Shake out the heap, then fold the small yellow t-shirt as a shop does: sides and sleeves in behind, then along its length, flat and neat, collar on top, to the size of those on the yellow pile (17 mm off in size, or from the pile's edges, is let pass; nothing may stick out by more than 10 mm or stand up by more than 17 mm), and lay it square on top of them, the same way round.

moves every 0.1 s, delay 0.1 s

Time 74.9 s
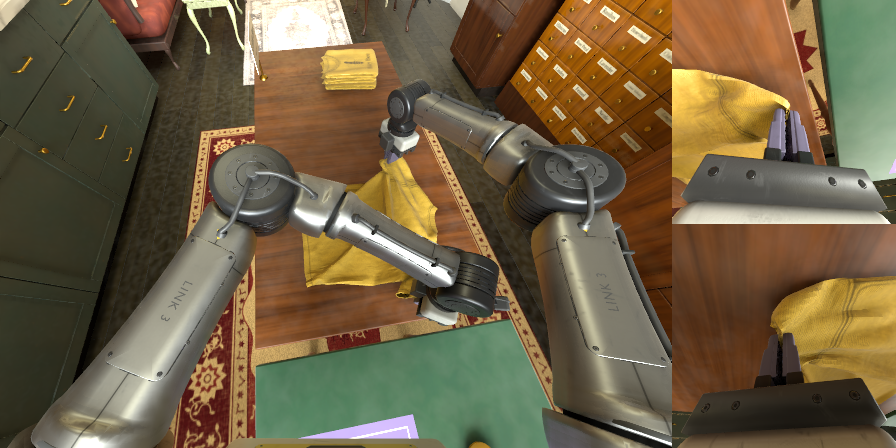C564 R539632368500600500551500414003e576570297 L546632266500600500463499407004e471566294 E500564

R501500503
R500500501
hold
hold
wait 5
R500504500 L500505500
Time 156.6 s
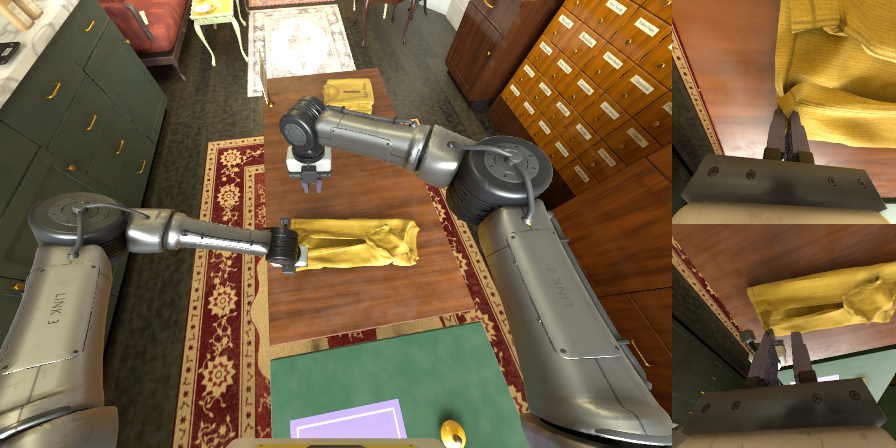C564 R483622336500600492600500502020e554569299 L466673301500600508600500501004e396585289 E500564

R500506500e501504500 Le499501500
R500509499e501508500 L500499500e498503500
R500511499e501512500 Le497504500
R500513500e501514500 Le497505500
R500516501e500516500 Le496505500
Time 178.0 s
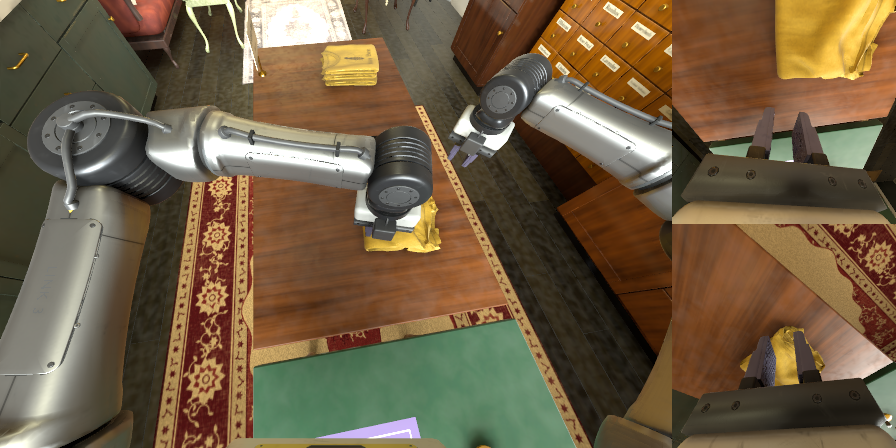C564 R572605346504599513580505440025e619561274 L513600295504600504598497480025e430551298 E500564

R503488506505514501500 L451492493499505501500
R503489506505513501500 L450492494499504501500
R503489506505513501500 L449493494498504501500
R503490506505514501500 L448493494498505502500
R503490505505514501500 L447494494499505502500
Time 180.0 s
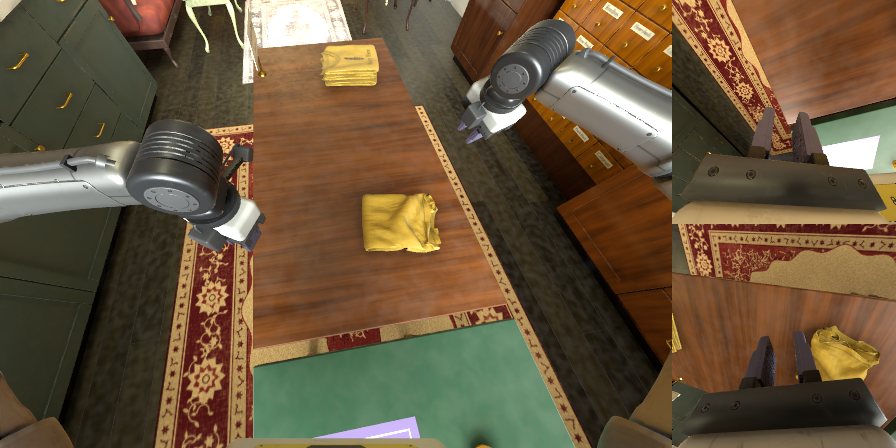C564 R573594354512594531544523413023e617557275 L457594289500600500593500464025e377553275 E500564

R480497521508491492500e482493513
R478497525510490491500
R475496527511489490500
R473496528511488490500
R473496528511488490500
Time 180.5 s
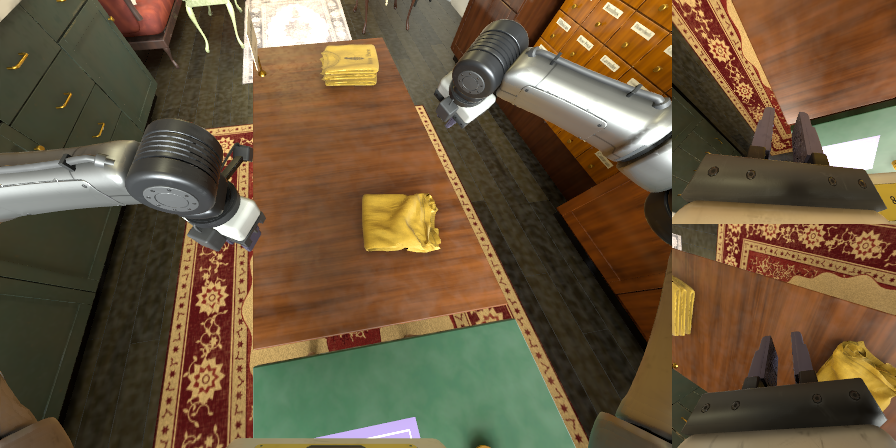C564 R561592367519585549562528427020e606554283 L457594289500600500593500464025e377553275 E500564

R473496528512488490500
R473496528512488490500
R473496528512488490500
R473496528512488490500
R472496528511488490500
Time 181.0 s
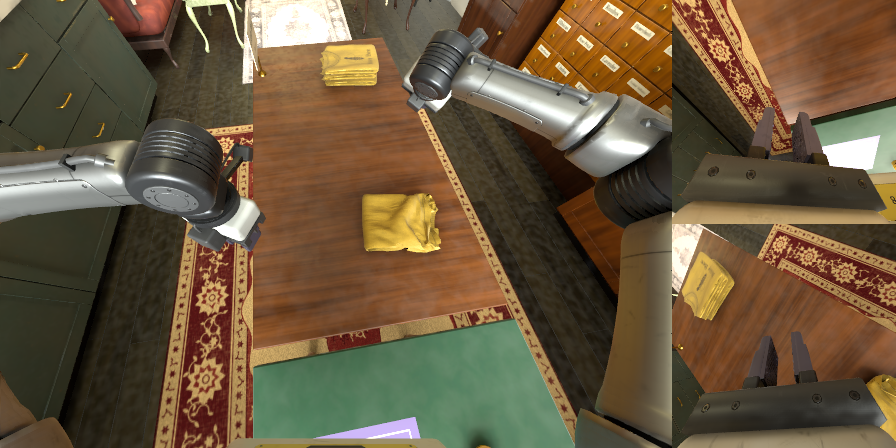C564 R547590382521569569581527448020e593555290 L457594289500600500593500464025e377553275 E500564

R472496528511487490500
R472495528512487490500e473500510
R472495528512488490500
R472495527512488490500
R472496527511488490500
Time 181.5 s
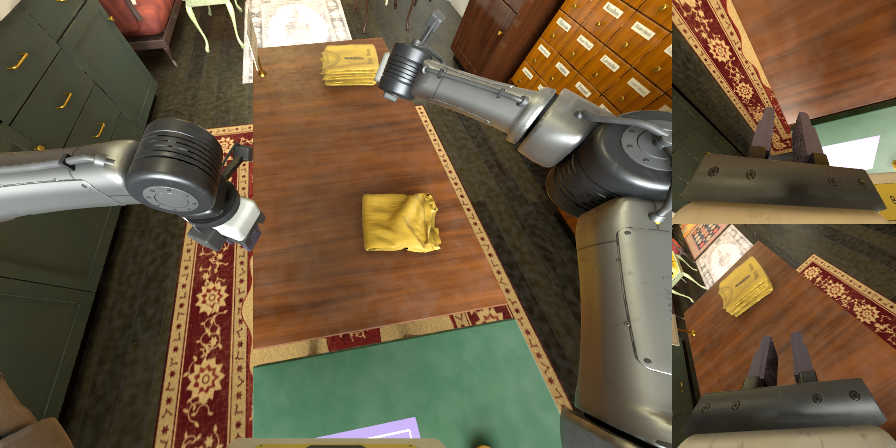C564 R533588396515551585594519472020e579556295 L457594289500600500593500464025e377553275 E500564

R472495527511488490500
R472496527511488490500
R474496525511489491500
R477496521510490492500
R481497517508492494500
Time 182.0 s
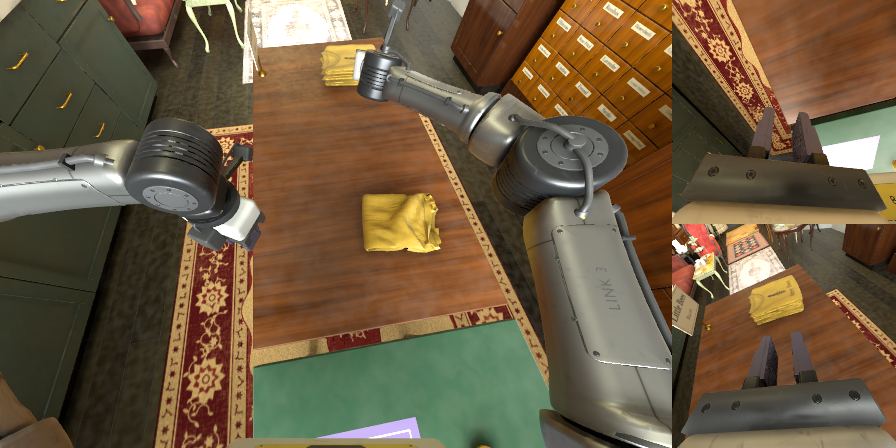C564 R519585409504532595600506494020e564561298 L457594289500600500593500464025e377553275 E500564

R487498513506494495500
R491498509504496497500
R495499505502497498500
hold
hold
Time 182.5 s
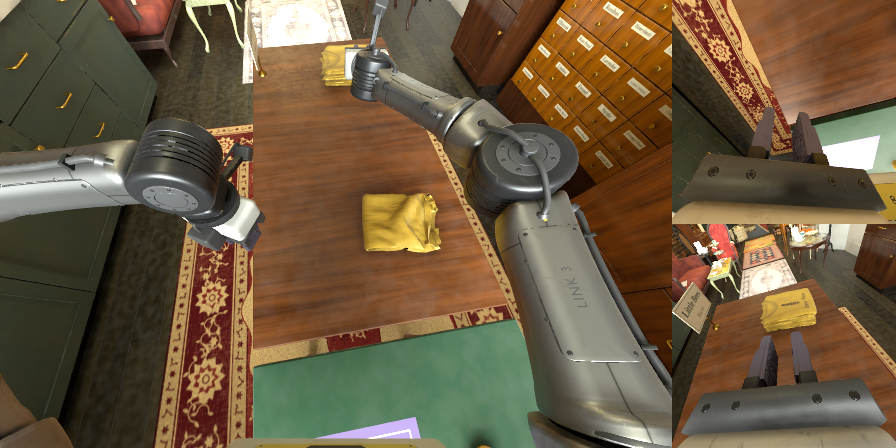C564 R515585413498526596600500502020e557563299 L457594289500600500593500464025e377553275 E500564

hold
R501500500
R502500500500501500500 B500500501
R504500500 B500500502
R505500500 B500500504
R508500500500501500500 B500500505
R509500499 B500500506
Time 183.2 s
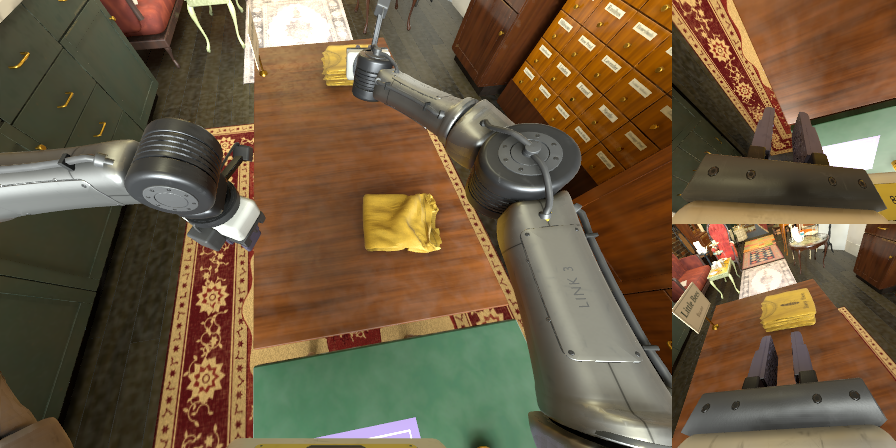C564 R516585413499526596600500501020e559563299 L457594289500600500593500464025e377553275 E500564

R512500499500502500500 B500500507
R513500499 B500500508
R514500499500502500500 B500500510
R516500498500502500500 B500500511
R518500498500503500500 B500500512
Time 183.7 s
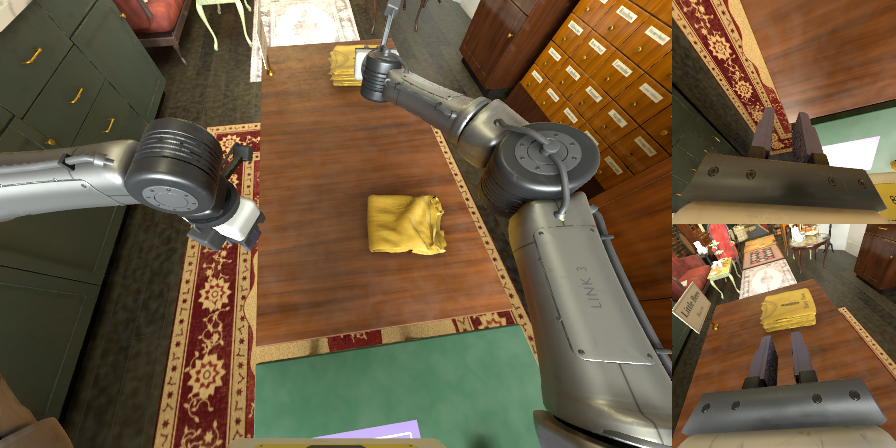C564 R522585413502526596600500498020e563563298 L457594289500600500593500464025e377553275 E500564

R520500498500503500500 B500500513
R521500497500503500500 B500500514
R522500496500503500500 B500500515
R524500496500503500500e518495497 B500500516
R526500496500503500500e519494496 B500500517
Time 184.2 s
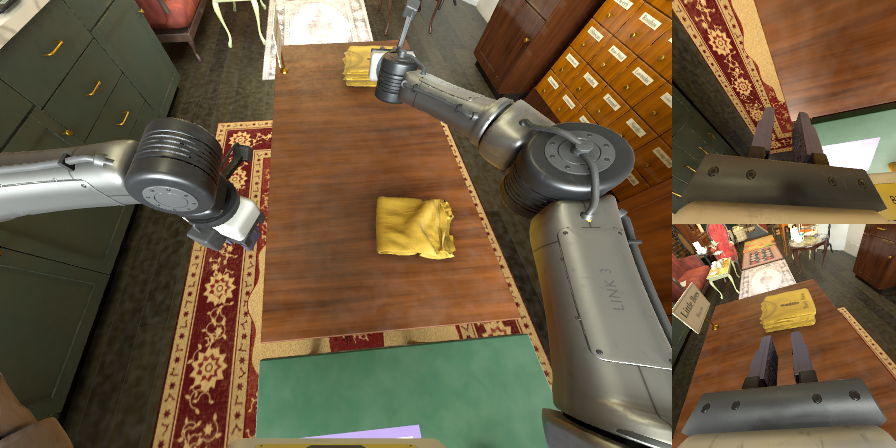C564 R533585411507526596600500492020e573561297 L457594289500600500593500464025e377553275 E500564

R527500495500503500500 B500500519
R528500495500504500500 B500500519
R529500494500504500500 B500500520
R530500493500504500500 B500500521
R531500492500504500500 B500500522
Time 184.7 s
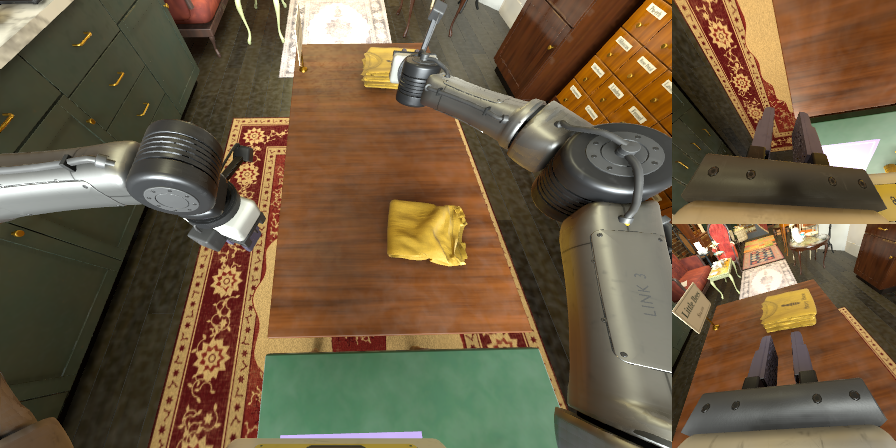C564 R548585408513526596599500486020e583560295 L457594289500600500593500464025e376553274 E500564

R532500492500505500500 B500500522
R533500491500505500500 B500500523
R534500490500504500500 B500500523
R535500489500504500500 B500500524
R535500489500505500500 B500500524
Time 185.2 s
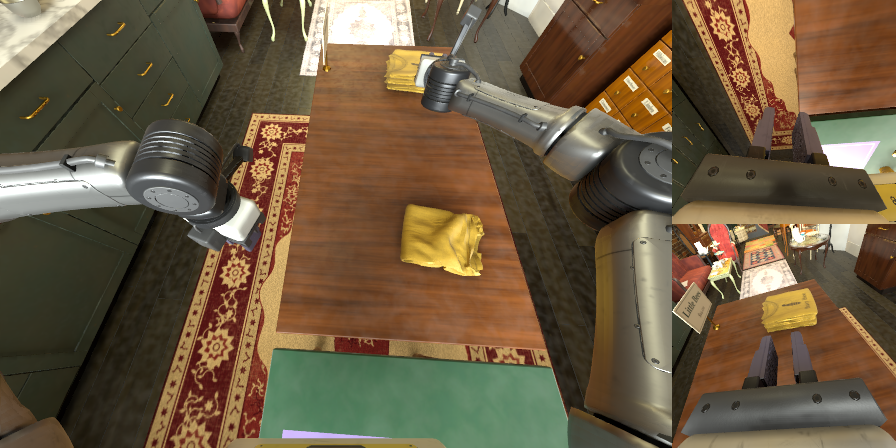C564 R565585403521526594598500478020e596560290 L457594289500600500593500464025e376553274 E500564

R535500488500505500500e522496488 B500500525
R535500487500505500500e522495487 B500500526
R536500486500505500500 B500500526
R536500485500505500500 B500500526
R536500485500505500500 B500500526
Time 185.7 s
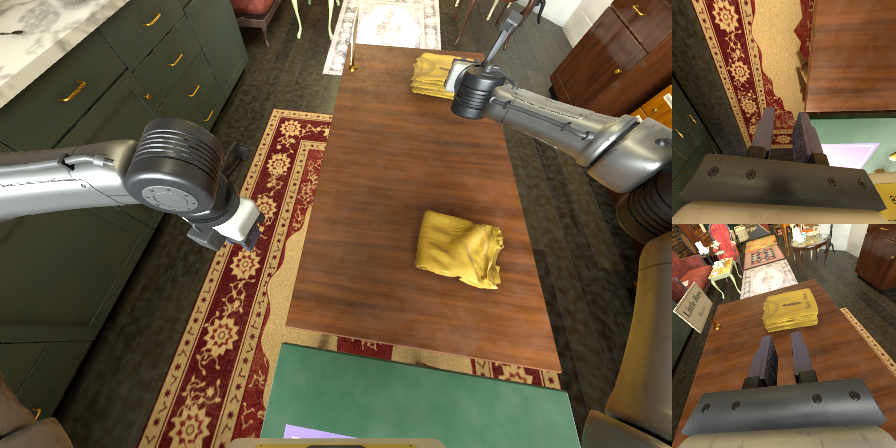C564 R583585396529526592595500470020e607558283 L457594289500600500593500464025e376553274 E500564

R536500484500506500500 B500500527
R535500483500506500500 B500500527
R535500482500505500500 B500500527
R535500482500505500500 B500500526
R535500481500505500500 B500500526
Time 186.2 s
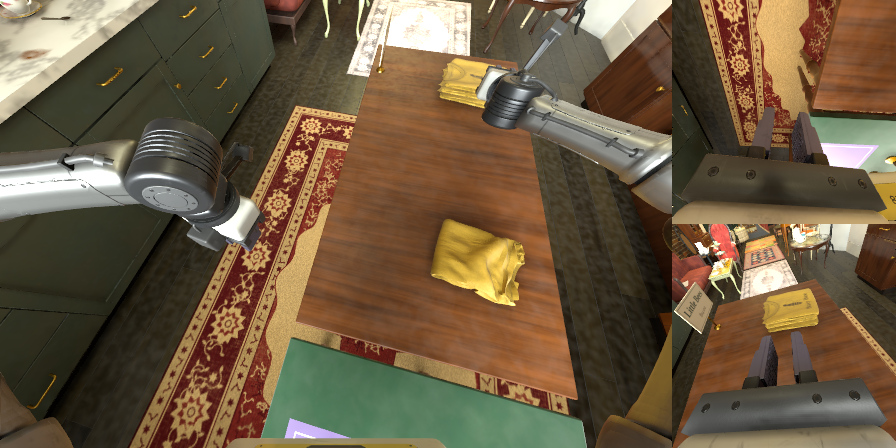C564 R601585388538526589592500461020e619559274 L457594289500600500593500464025e376553274 E500564

R534500481500505500500e519498481 B500500526
R534500480500505500500e518497481 B500500526
R533500480500505500500 B500500526
R532501479500505500500 B500500526
R531500479500505500500 B500500525
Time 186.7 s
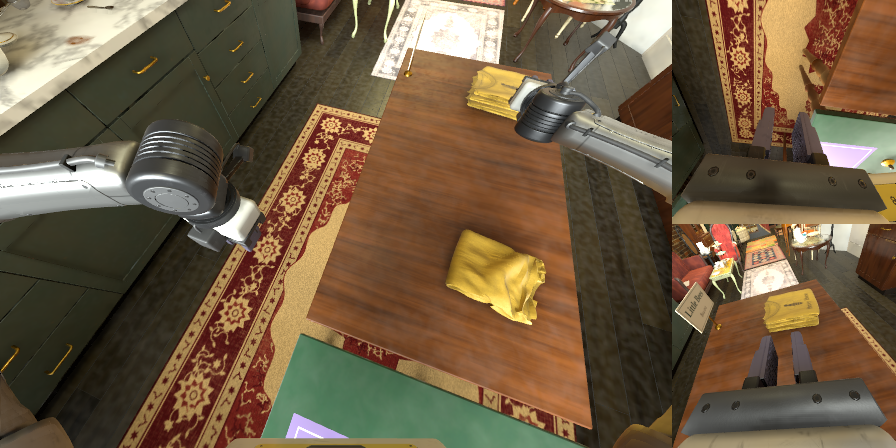C564 R618585377545526585588500453020e628559264 L457594289500600500593500464025e376553274 E500564

R530500479500505500500 B500500525
R529500479500505500500 B500500524
R528499479500505500500 B500500524
R527500479500505500500 B500500523
R526500479500505500500 B500500523
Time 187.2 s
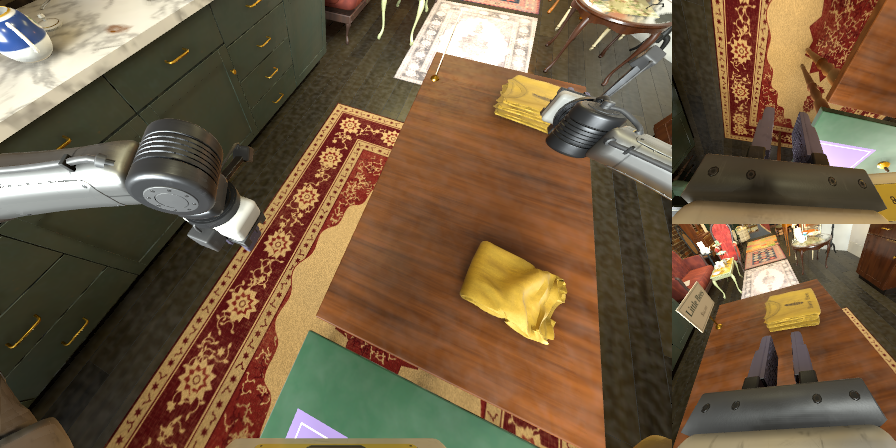C564 R633585366553526581584500445020e636560253 L457594289500600500593500464025e376553274 E500564

R525501479500504500500 B500500522
R524500480500504500500 B500500521
R523500480500504500500 B500500520
R522500481500504500500 B500500519
R520500481500504500500 B500500519
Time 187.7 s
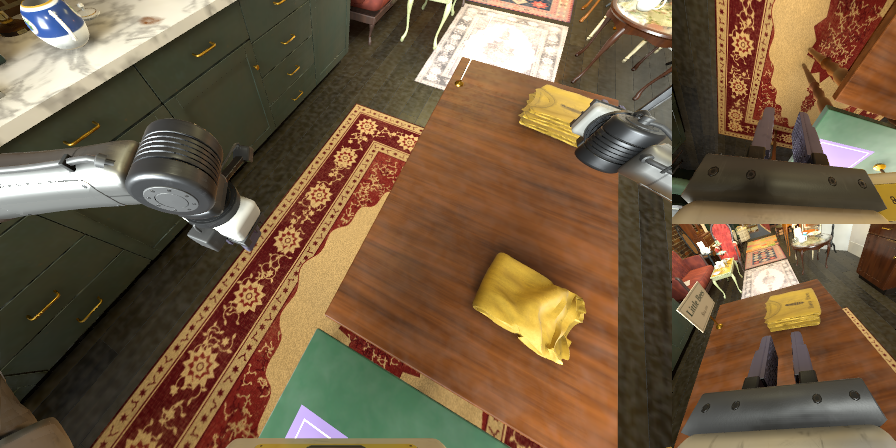C564 R645585356559526577579500439020e641562242 L457594289500600500593500464025e376553275 E500564

R519500482500503500500 B500500518
R518500483500503500500 B500500517
R517500484500503500500 B500500515
R515500485500503500500 B500500515
R514500485500503500500 B500500514
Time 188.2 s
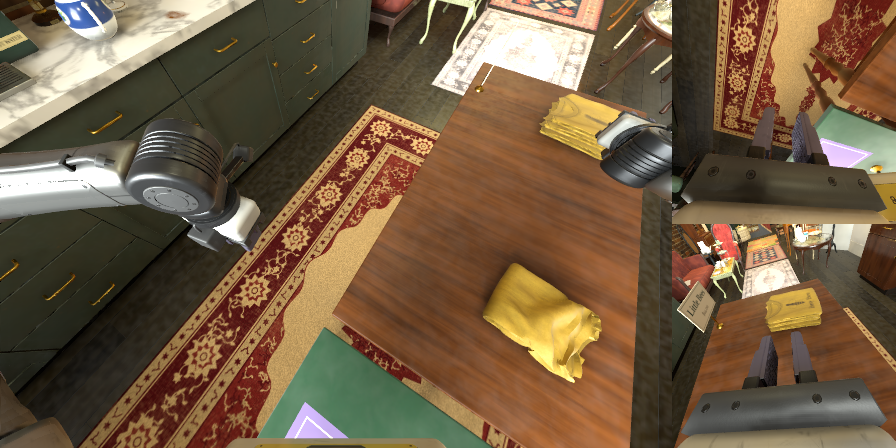C564 R655585347563526573576500435020e645564234 L457594289500600500593500464025e377553275 E500564

R512500486500503500500 B500500513
R511500488 B500500511
R510500489500502500500 B500500510
R509500490 B500500509
R508500492500501500500 B500500508
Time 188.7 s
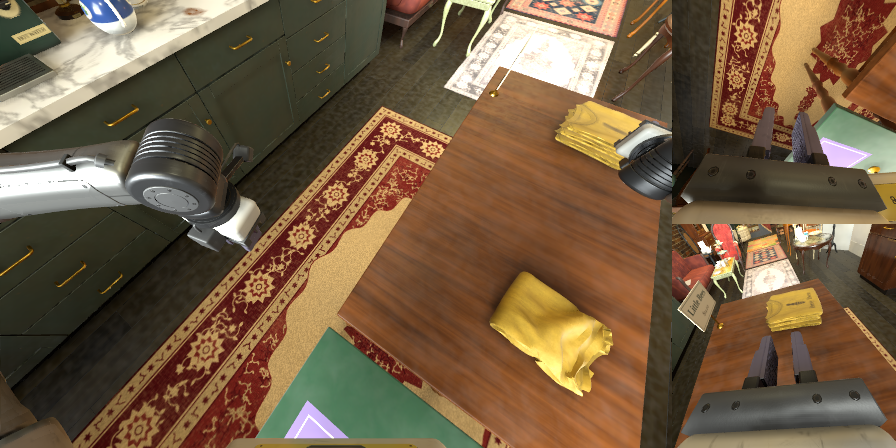C564 R660585340566526570573500432020e647566228 L457594289500600500593500464025e377553275 E500564

R507500493500501500500 B500500506
R505500494500501500500 B500500505
R504500496500501500500 B500500504
R503500497 B500500503
hold
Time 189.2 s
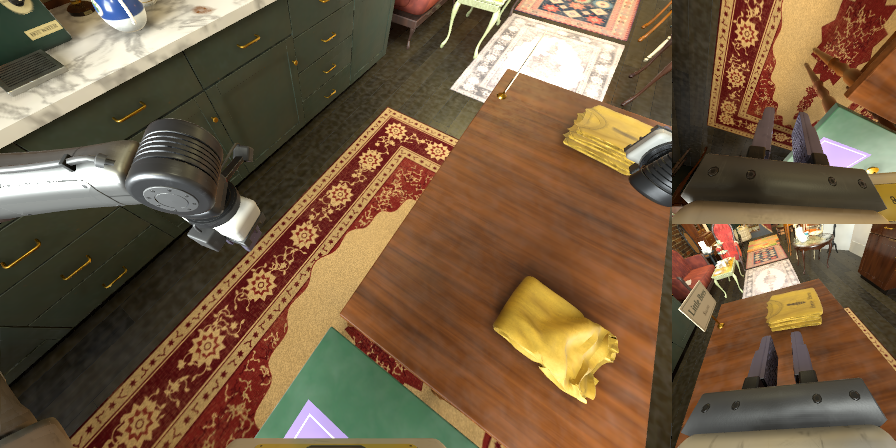C564 R663585337567526569572500430020e647566225 L457594289500600500593500464025e377553275 E500564

hold
hold
R506501507
R512503516
R519504525500501500500
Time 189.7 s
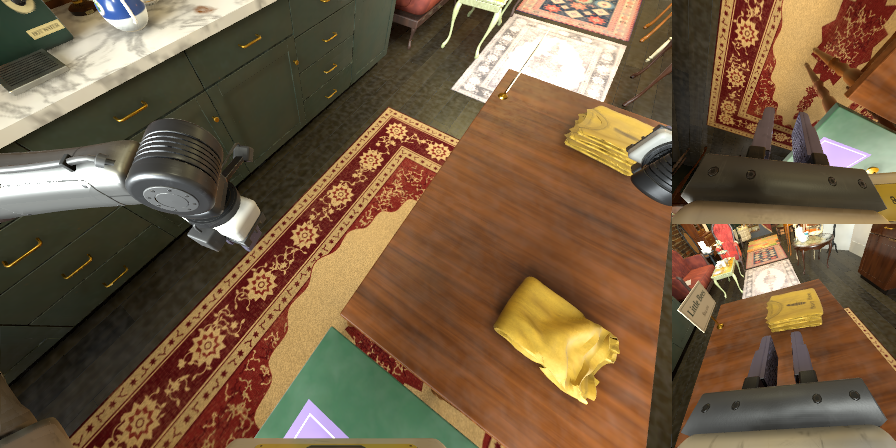C564 R666586340567526569572500430020e647566227 L457594289500600500593500464025e377553276 E500564

R522504530
R525505533
R525506533500501500500
R525506533
R524505532
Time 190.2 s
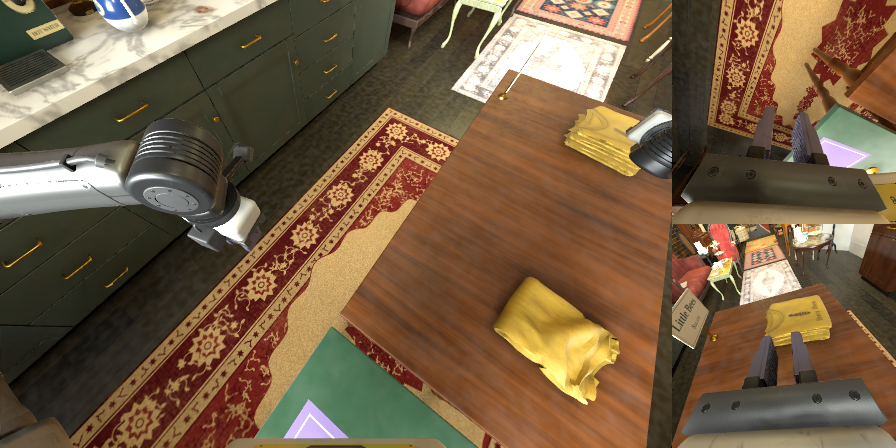C564 R678588356568526568571500429020e641565244 L457594289500600500593500464025e377553275 E500564

R521505527
R516503520
R509502511500501500500
hold
hold
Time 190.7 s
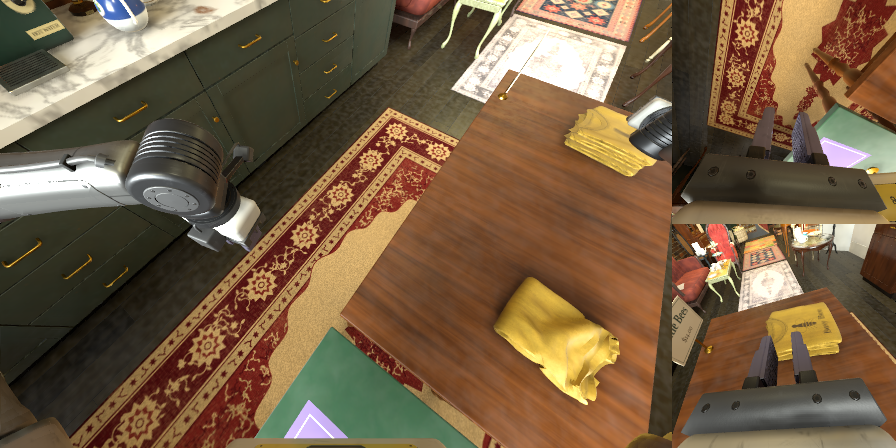C564 R685590365569526568570500429020e635566255 L457594289500600500593500464025e377553275 E500564

hold
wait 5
R501500499 B500500501
R503500497 B500500502
R505500494500501500500 B500500504
R507500492 B500500506
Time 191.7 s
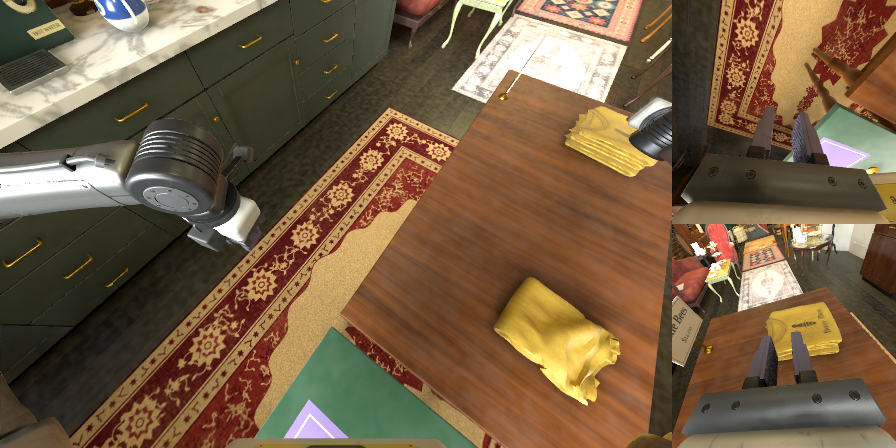C564 R686590364569526568570500428020e636566254 L457594289500600500593500464025e377553275 E500564

R509500490500502500500 B500500508
R511500487 B500500509
R513500484500502500500 B500500511
R515500482500502500500e507496487 B500500513
R517500481500503500500e507498488 B500500515
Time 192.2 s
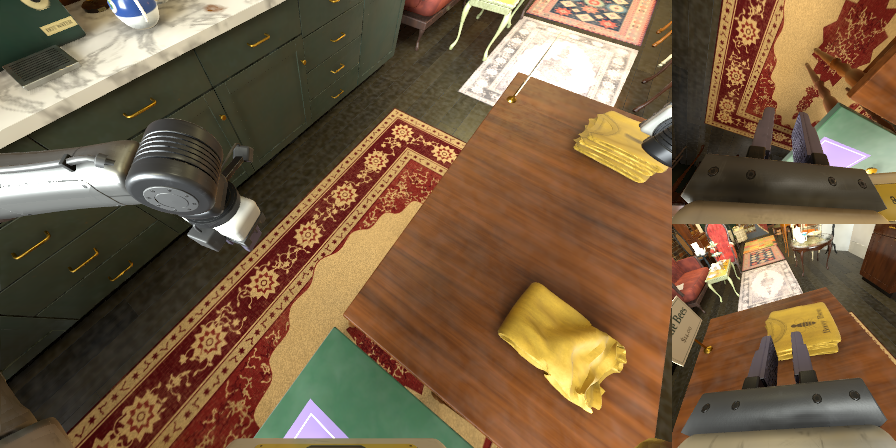C564 R691590357571526565568500426020e639566249 L457594289500600500593500464025e377553275 E500564

R518500479500504500500e507499485 B500500516
R519500476500504500500 B500500517
R520500473500504500500 B500500518
R522500471500504500500 B500500520
R522500470500504500500 B500500521
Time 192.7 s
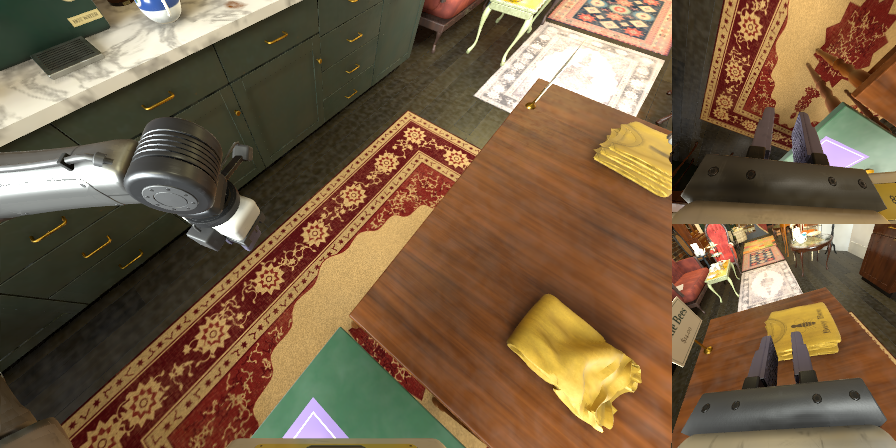C564 R701589345575526560563500422020e643566240 L457594289500600500593500464025e376553274 E500564

R522500469500504500500 B500500522
R522500467500505500500 B500500523
R523500465500505500500 B500500524
R523500463500505500500 B500500524
R523500462500505500500 B500500525
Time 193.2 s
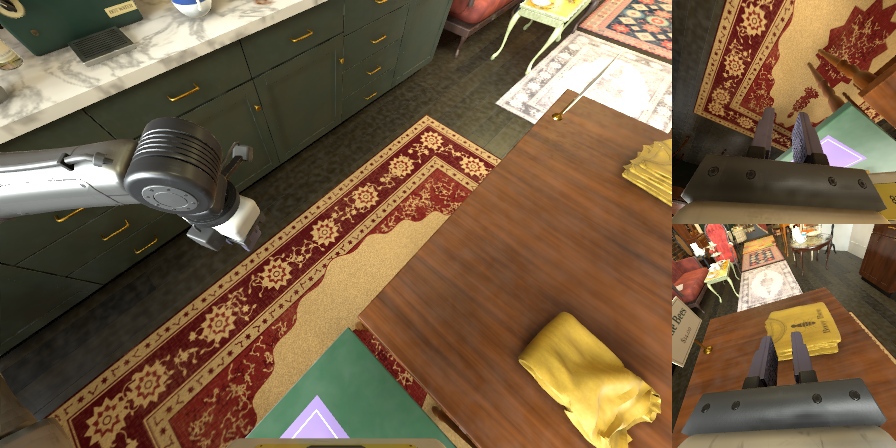C564 R713589328580526554556500417020e647568227 L457594289500600500593500464025e376553274 E500564

R523500461500505500500 B500500525
R522500461500505500500 B500500526
R522501459500505500500 B500500526
R521500459500505500500 B500500526
R520500459500505500500 B500500525
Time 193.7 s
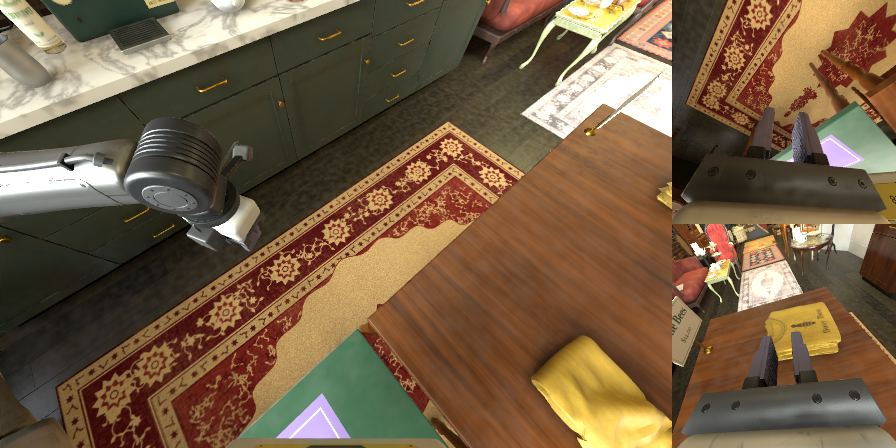C564 R724589308584526547549500413020e649570213 L457594289500600500593500464025e376553274 E500564

R519500459500505500500 B500500526
R518500459500505499500 B500500526
R517500460500505499500 B500500525
R516500461500505500500e498508477 B500500524
R515500462500505500500 B500500523
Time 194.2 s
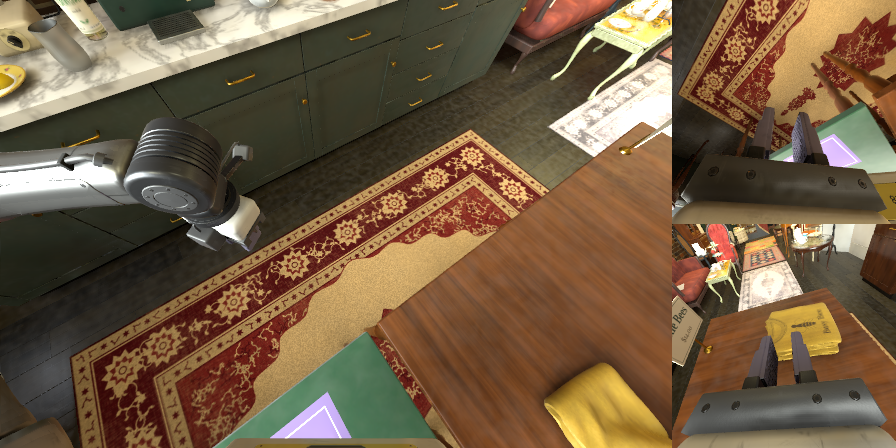C564 R733589287588525539541500409020e649573199 L457594289500600500593500464025e376553274 E500564

R513501463500505500500 B500500522
R512501464499505500500 B500500521
R511500465500504500500 B500500521
R510499467500504500500 B500500520
R510500469500504500500e496507483 B500500518
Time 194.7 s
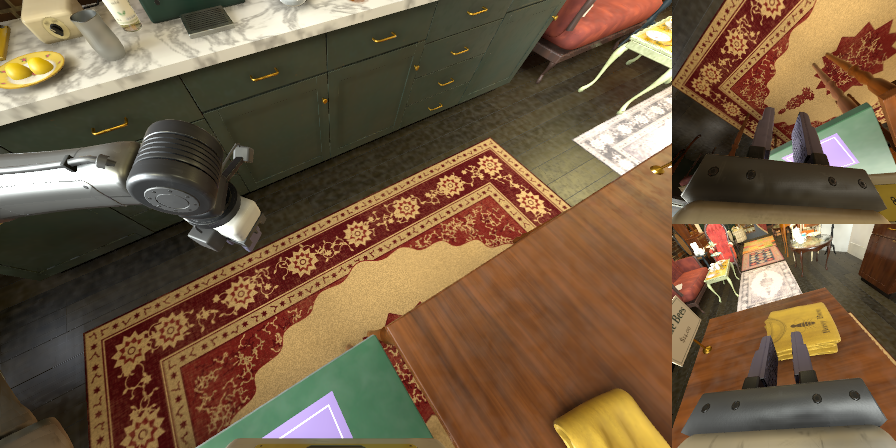C564 R739590268591526532533500406020e647576188 L457594289500600500593500464025e376553275 E500564

R509500472500503500500 B500500517
R507500474500503500500 B500500515
R506500477500503500500 B500500514
R505500480 B500500512
R505500482500502500500 B500500511
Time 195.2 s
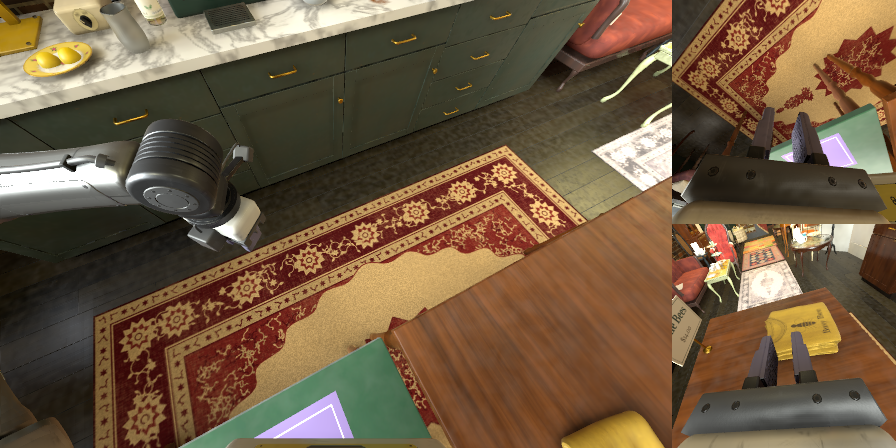C564 R743590255593526527528500404020e646578181 L457594289500600500593500464025e377553275 E500564

R503500485500502500500 B500500509
R503500488 B500500507
R502500492500501500500 B500500505
R501500495 B500500503
R501500497e499505499
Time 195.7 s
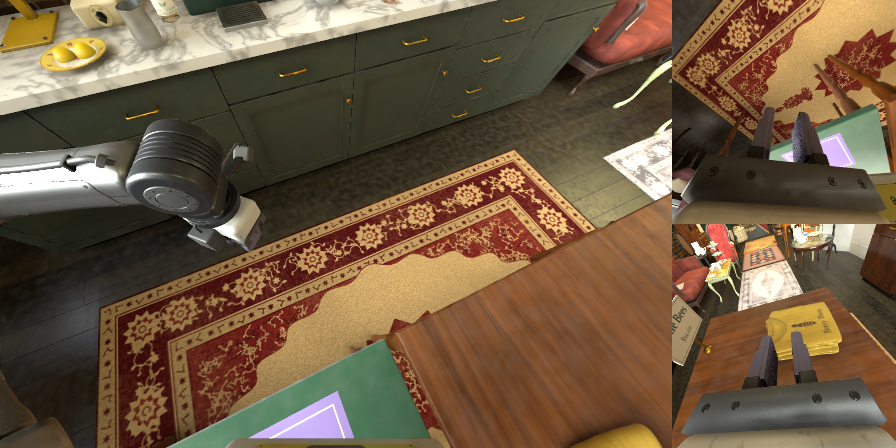C564 R745590248593526524525500403020e645578178 L457594289500600500593500464025e377553275 E500564

Re500504500
R500500500
hold
hold
R500500500
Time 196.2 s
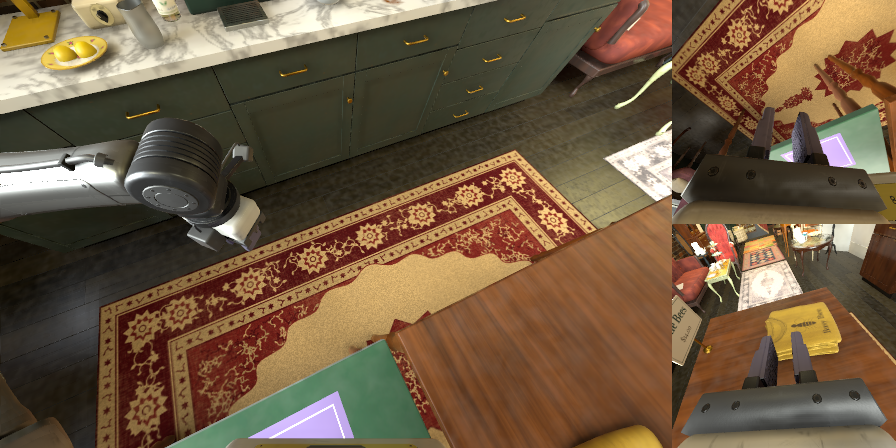C564 R745590248593526524525500403020e645579177 L457594289500600500593500464025e377553275 E500564

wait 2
E496499
E478494
E450487
E416478
E384470
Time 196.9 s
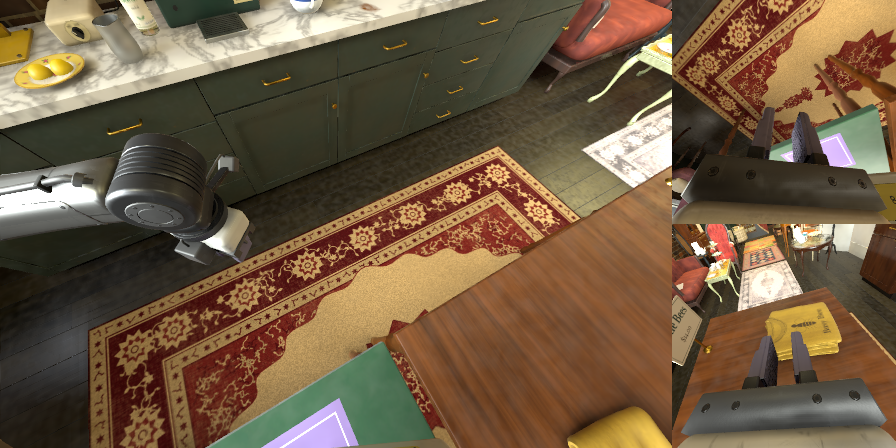C562 R740590286589526539540500408020e652580201 L449595282500600500598500479025e372554256 E491562

E360464
E345460
E342460
E350462
E369467
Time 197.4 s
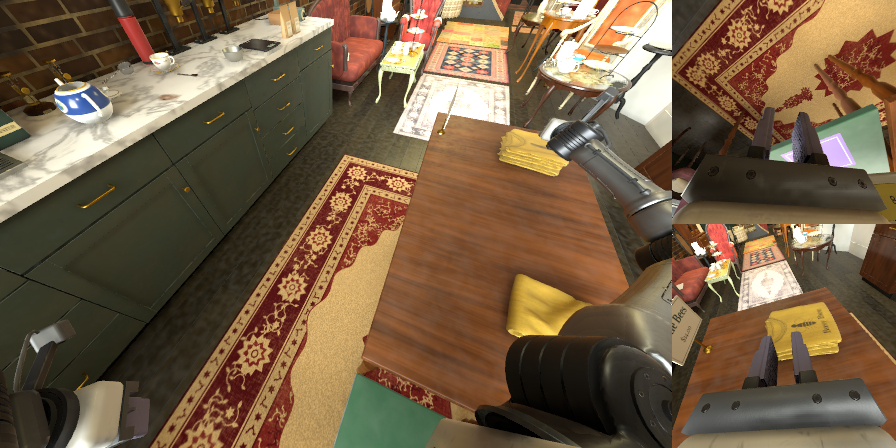C550 R637593437537526589592500461020e633583314 L430598233500600500585500552025e393557161 E447551

E398474
E434483
hold
hold
hold
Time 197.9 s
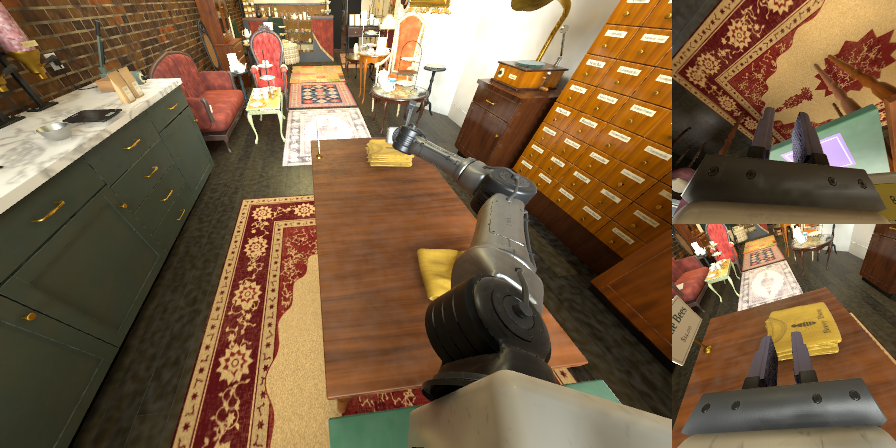C545 R555595472503526597600500497020e595585356 L434600208500600500561500579025e425559127 E426545

hold
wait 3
R500503500e500503500 L500503500e500503500
R500510500e500510500 L500510500e500510500
R500519500e500518500 L500519500e500519500
R500525500e500523500 L500525500e500524500
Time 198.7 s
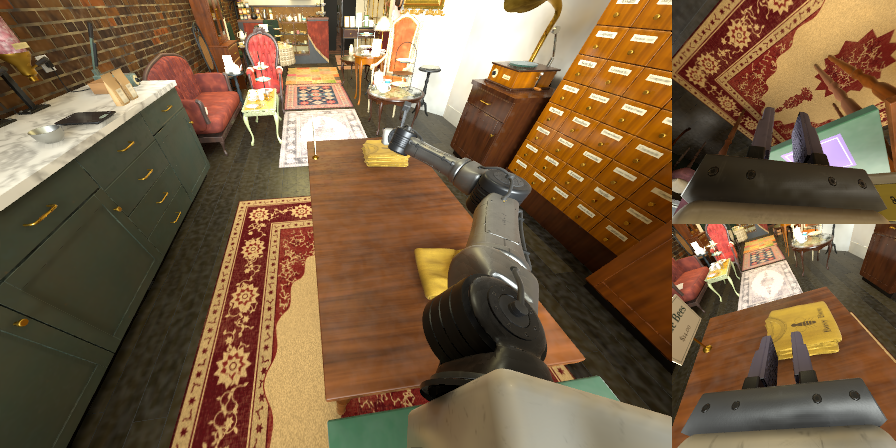C545 R554596472503526597600500497020e594586357 L434600208500600500561500579025e425560127 E426545

R500528500e500525500 L500528500e500527500
R500528500e500525500 L500528500e500526500
R500525500e500525500 L500525500e500525500
R500518500e500523500 L500517500e501520500
Re500514500 L500508500
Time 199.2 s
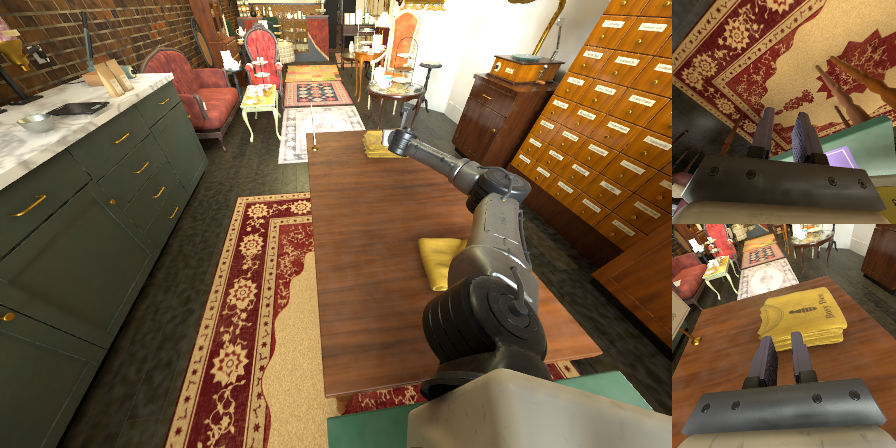C545 R554596472503526597600500497020e594586357 L435601208500600500561500579025e425560127 E426545

hold
hold
hold
hold
hold
